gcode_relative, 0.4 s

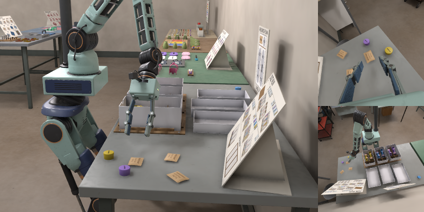R 322 -391 87, -10 -62 -78, -98 22 -5, 60. Base. Camera 489 -1553 524, -8 95 -29, 100 8 0

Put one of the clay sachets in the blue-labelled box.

G91 G1 X1.4 Y-24.4 Z-25.3 A-1.0 B3.0 C8.2 S59.7
